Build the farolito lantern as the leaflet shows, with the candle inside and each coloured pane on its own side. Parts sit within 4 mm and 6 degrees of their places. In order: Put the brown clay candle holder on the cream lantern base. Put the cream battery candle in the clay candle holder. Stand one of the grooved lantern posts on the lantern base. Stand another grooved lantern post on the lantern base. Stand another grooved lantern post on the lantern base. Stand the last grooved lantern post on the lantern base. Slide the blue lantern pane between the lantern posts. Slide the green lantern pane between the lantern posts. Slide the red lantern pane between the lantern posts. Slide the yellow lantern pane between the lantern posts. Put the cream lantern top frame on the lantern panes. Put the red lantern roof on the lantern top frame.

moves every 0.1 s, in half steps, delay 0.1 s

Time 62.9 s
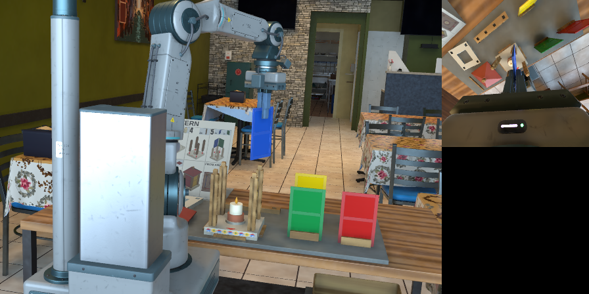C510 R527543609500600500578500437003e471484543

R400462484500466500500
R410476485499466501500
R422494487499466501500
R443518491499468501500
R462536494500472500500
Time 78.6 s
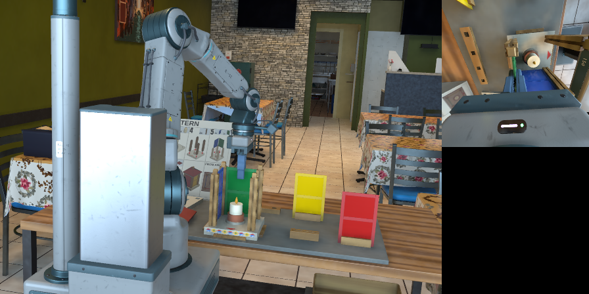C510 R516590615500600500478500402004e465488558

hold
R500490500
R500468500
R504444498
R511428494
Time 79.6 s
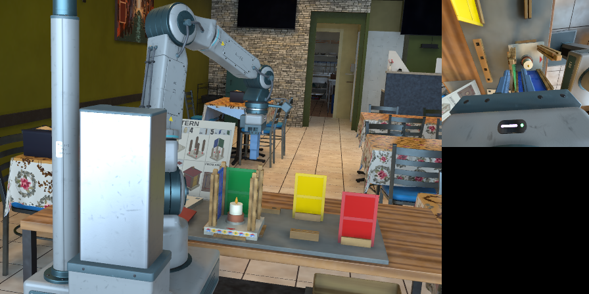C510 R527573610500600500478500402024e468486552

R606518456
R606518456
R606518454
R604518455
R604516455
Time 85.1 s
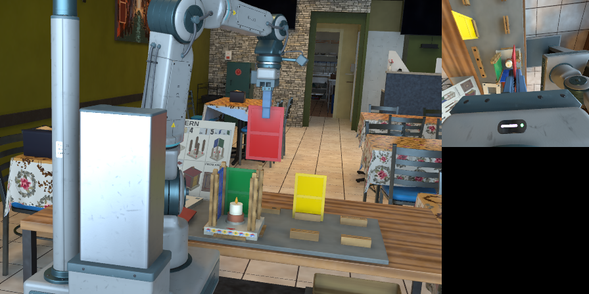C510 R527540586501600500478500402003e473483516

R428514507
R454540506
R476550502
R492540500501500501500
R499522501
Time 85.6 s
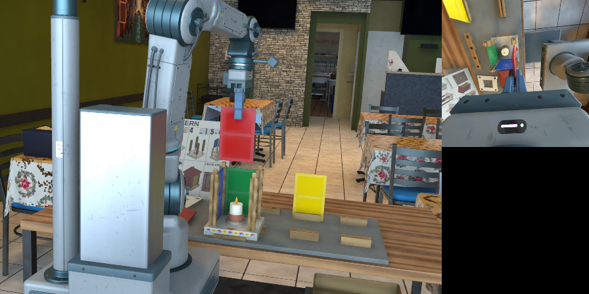C510 R511544588500600499478500402003e474484508

R501508501
R500504500
hold
hold
hold
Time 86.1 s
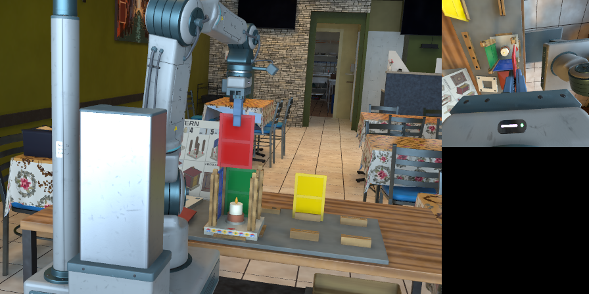C510 R511547588500600500478500402003e474484508

R501502501
R501506501
R503510503497500500500
R501510501
R501512501
R500512500
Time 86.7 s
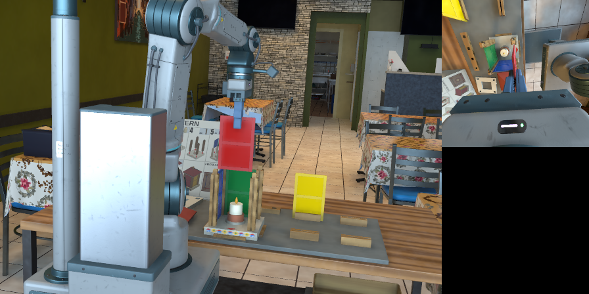C510 R511549588500600499478499402003e473483510

R500512500
R499512501
R500512500
R500510500
R500510500
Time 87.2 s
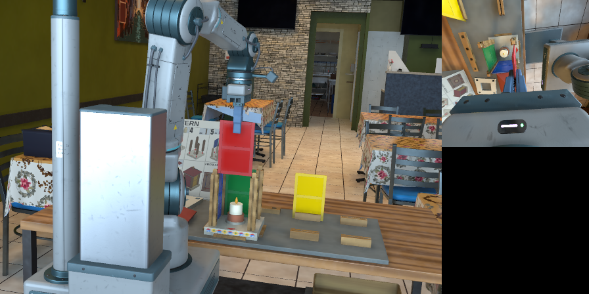C510 R511552588500600499478499402003e473483510

R500512500
R500512500
hold
R500502500
hold
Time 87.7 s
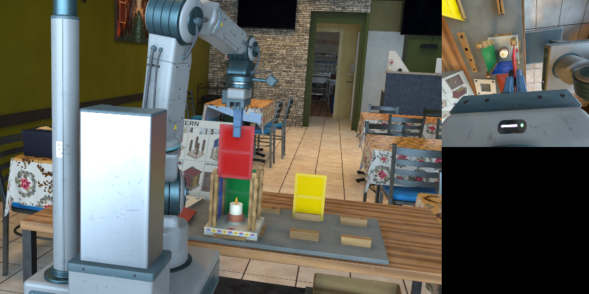C510 R511555588500600499478499402003e473483510

hold
R501520501
R501544501
R501564501
R501574501
R500580500
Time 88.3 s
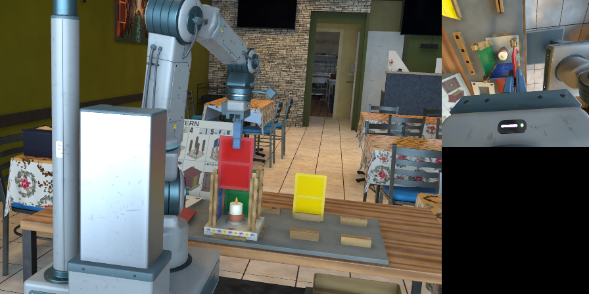C510 R511565588500600499478499402003e473483513

R499580499
R500576497
R501570499
R500556500
R500540500
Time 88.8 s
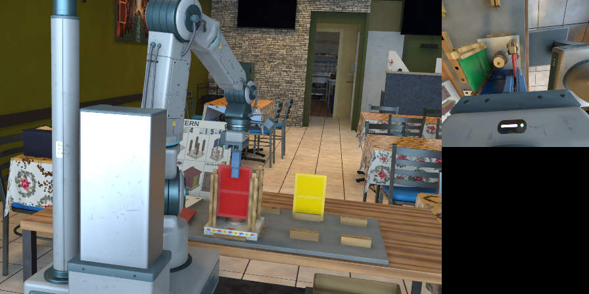C510 R511584588500600499478499402003e472482522

R499528499
R500520500
R500512500
hold
hold
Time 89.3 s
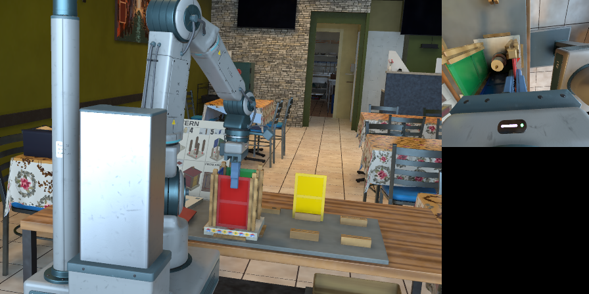C510 R511590588500600499478499402003e471482528

hold
R500500500500500500521
hold
hold
hold
R500496500
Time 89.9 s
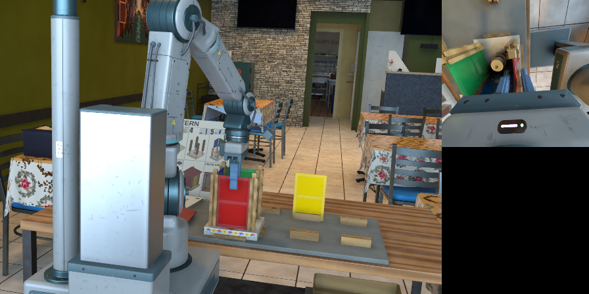C510 R511590588500600499478499402024e471482528

R500478500
R500458500
R503436500
R504422504e511502453
R517420513
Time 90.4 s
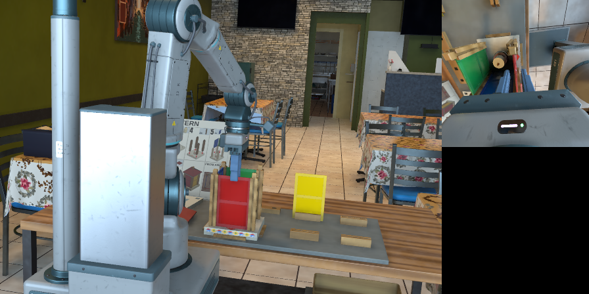C510 R511582588500600499478499402024e472482522

R534432526
R557462545500500500500
R573492557500500500506
R586514563
R587524565
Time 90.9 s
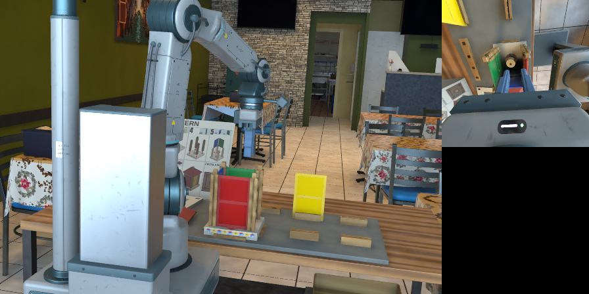C510 R522569596500600499478499402030e471482530

R586528563
R586528563
R586528563
R586528563
R586528563
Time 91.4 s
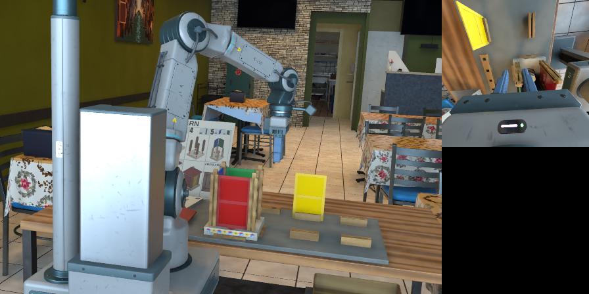C510 R544575613500600499478499402030e476491564

R586528563
R580526561
R573524554
R558518543
R542514531
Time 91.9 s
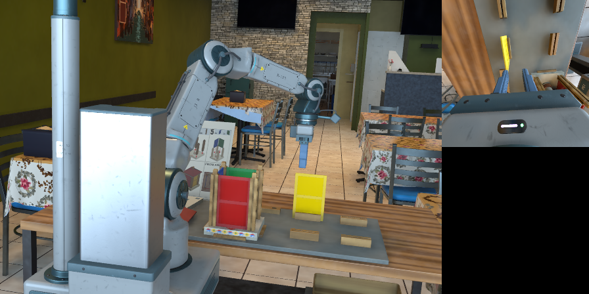C510 R565582628500600499478499402030e492507583

R523508519503500500500
R510504510
R504500501
hold
hold
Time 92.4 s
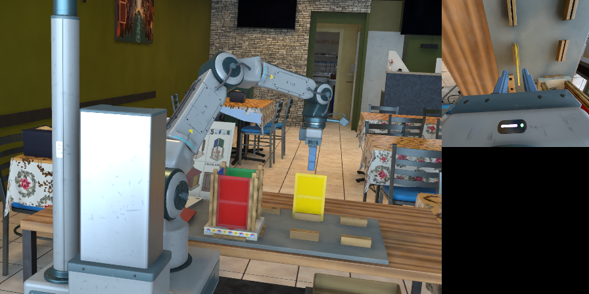C510 R571584633500600500478500402030e498513587

hold
R500518497
R500536494
R501544496
R501542499
R499536499
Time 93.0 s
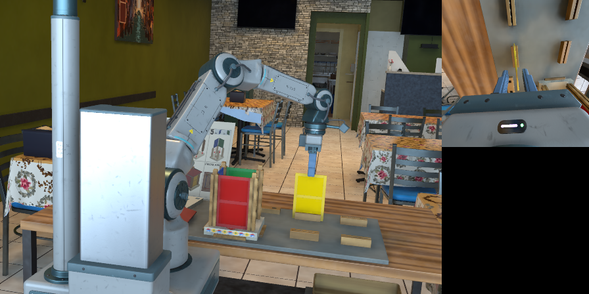C510 R572590632500600500478500402030e498514587

R500528500
R500514500
hold
hold
R500498500500500500470
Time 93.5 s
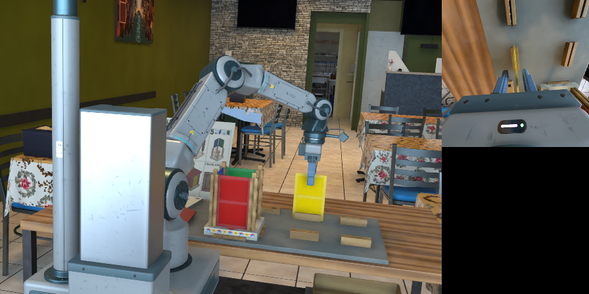C510 R572596632500600500478500402030e498515588

R500500500
hold
hold
R499498499
R500482500
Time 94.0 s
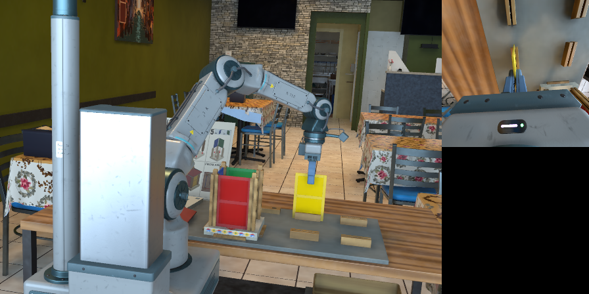C510 R572595632500600500478500402003e498515588

R500464500500498500500
R499452499500492500500
R494452495500484500500
R483452487500474500500
R469454477500466500500
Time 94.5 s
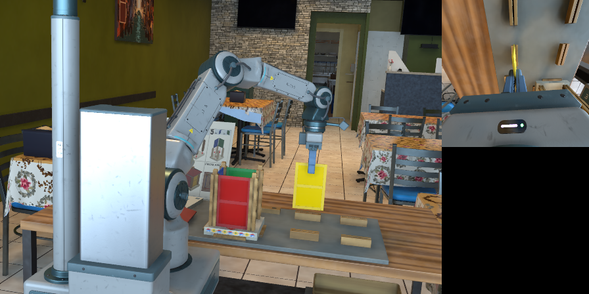C510 R571586631500600500486500401003e498512586

R461456472500462500500
R459458468499462499500
R459460468499462499500
R458458469500462500500
R458458469499462501500
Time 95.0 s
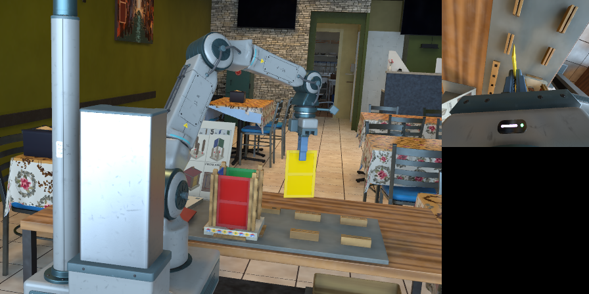C510 R561575624501600500520500402003e490501576

R459458468499462501500
R459460468500460500500
R456458468500460500500
R456458468500462500500
R458458469499462501500
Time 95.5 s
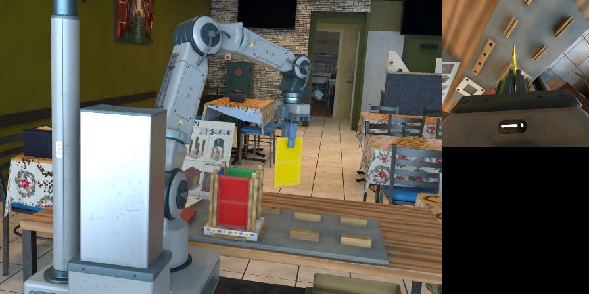C510 R550564616500600501553500415003e483492562

R459458468499462501500
R459460468499462499500
R459458468500462500500
R458458469500462500500
R458460469499462501500
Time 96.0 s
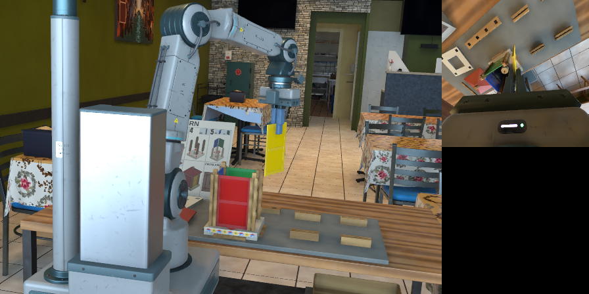C510 R539553607500600501579500438003e477486547

R458460469499462501500
R459462470500464500500
R464466472500466500500
R474480478500472500500
R484496488500476500500
